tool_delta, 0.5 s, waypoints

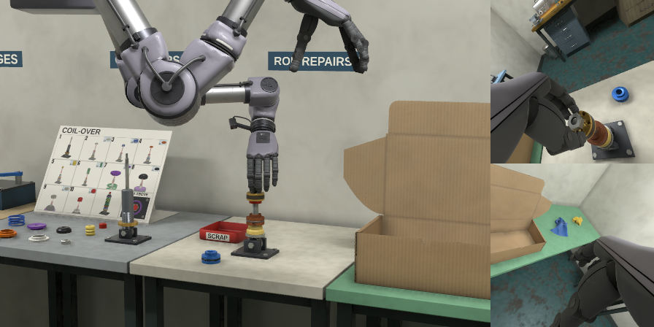R 146 23 1426, 0 100 0, 99 0 11, 96, tips 15 -12 123, 26 105 124, 5 106 125, -16 106 122, -40 102 103. L 27 331 1951, 2 100 1, 8 -1 100, 28, tips 15 -25 125, 22 -69 125, 5 -68 125, -13 -68 122, -33 -70 109. Base. Camera 1286, 0 14 99, 100 0 0

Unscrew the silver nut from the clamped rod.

R500500500500500500500 L500498498502502532477t501486497i499509499m500506499r500508500l502509500 B500500500
